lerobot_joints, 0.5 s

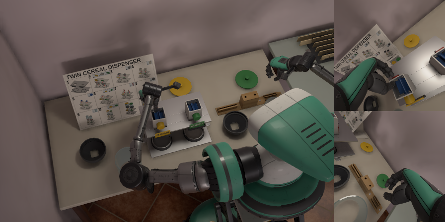R joints 34 62 -26 121 62 -73 17, 467 -225 1005, -1 0 -100, 90 43 -1, 12, tips 15 33 125, 24 61 125, 7 60 125, -10 40 66, -21 39 59. L joints 41 65 -29 110 62 -86 30, 474 325 1007, -22 1 -97, -97 0 22, 14, tips 15 -34 124, 24 -60 125, 7 -65 127, -10 -40 66, -21 -39 59. Torso joints 303. Base. Camera -394 487 2464, 49 -12 -86, -28 -96 -2
{"right_j1.pos": 34.0, "right_j2.pos": 61.9, "right_j3.pos": -26.2, "right_j4.pos": 121.3, "right_j5.pos": 62.1, "right_j6.pos": -72.8, "right_j7.pos": 16.7, "right_grip.pos": 13, "right_thumb_x.pos": 14.9, "right_thumb_y.pos": 33.1, "right_thumb_z.pos": 124.8, "right_index_x.pos": 23.8, "right_index_y.pos": 60.5, "right_index_z.pos": 125.3, "right_middle_x.pos": 6.7, "right_middle_y.pos": 60.4, "right_middle_z.pos": 125.3, "right_ring_x.pos": -9.6, "right_ring_y.pos": 40.1, "right_ring_z.pos": 65.6, "right_little_x.pos": -21.4, "right_little_y.pos": 39.3, "right_little_z.pos": 59.2, "left_j1.pos": 41.3, "left_j2.pos": 65.4, "left_j3.pos": -28.7, "left_j4.pos": 110.3, "left_j5.pos": 62.5, "left_j6.pos": -86.1, "left_j7.pos": 30.1, "left_grip.pos": 14, "left_thumb_x.pos": 15.4, "left_thumb_y.pos": -33.5, "left_thumb_z.pos": 124.2, "left_index_x.pos": 24.0, "left_index_y.pos": -59.6, "left_index_z.pos": 124.9, "left_middle_x.pos": 6.6, "left_middle_y.pos": -64.8, "left_middle_z.pos": 126.9, "left_ring_x.pos": -9.6, "left_ring_y.pos": -40.2, "left_ring_z.pos": 65.8, "left_little_x.pos": -21.0, "left_little_y.pos": -39.1, "left_little_z.pos": 59.4, "t1.pos": 302.5, "forward.pos": 0.0, "left.pos": 0.0, "turn_left.pos": 0.0}

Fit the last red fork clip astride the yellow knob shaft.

{"right_j1.pos": 33.9, "right_j2.pos": 62.0, "right_j3.pos": -26.2, "right_j4.pos": 121.3, "right_j5.pos": 62.1, "right_j6.pos": -72.7, "right_j7.pos": 16.7, "right_grip.pos": 13, "right_thumb_x.pos": 15.0, "right_thumb_y.pos": 33.2, "right_thumb_z.pos": 124.8, "right_index_x.pos": 23.9, "right_index_y.pos": 61.0, "right_index_z.pos": 125.6, "right_middle_x.pos": 6.8, "right_middle_y.pos": 60.9, "right_middle_z.pos": 125.1, "right_ring_x.pos": -9.7, "right_ring_y.pos": 40.3, "right_ring_z.pos": 65.2, "right_little_x.pos": -21.2, "right_little_y.pos": 39.3, "right_little_z.pos": 59.2, "left_j1.pos": 45.2, "left_j2.pos": 63.6, "left_j3.pos": -28.7, "left_j4.pos": 105.8, "left_j5.pos": 62.9, "left_j6.pos": -88.4, "left_j7.pos": 26.5, "left_grip.pos": 13, "left_thumb_x.pos": 15.4, "left_thumb_y.pos": -33.3, "left_thumb_z.pos": 124.2, "left_index_x.pos": 24.0, "left_index_y.pos": -60.6, "left_index_z.pos": 124.9, "left_middle_x.pos": 6.4, "left_middle_y.pos": -60.3, "left_middle_z.pos": 125.5, "left_ring_x.pos": -9.7, "left_ring_y.pos": -40.3, "left_ring_z.pos": 65.4, "left_little_x.pos": -21.6, "left_little_y.pos": -39.1, "left_little_z.pos": 58.9, "t1.pos": 302.6, "forward.pos": 0.0, "left.pos": 0.0, "turn_left.pos": 0.0}
